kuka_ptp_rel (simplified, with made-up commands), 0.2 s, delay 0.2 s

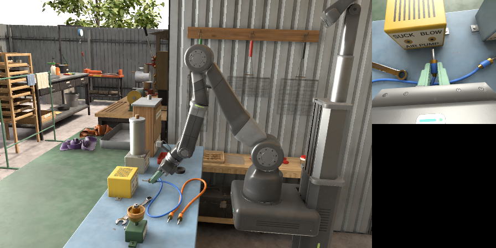R joints 5 46 120 -7 -25 3, 515 -96 52, 63 -1 -78, -1 -100 0, 15. Torso joints 488. Base. Camera 286 1050 618, 8 -96 -26, -100 -9 3

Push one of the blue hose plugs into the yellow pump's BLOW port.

PTP_REL {A1 -0.24, A2 0.19, A3 -1.30, A4 -0.02, A5 1.11, A6 0.27}
GRIP(0.0)
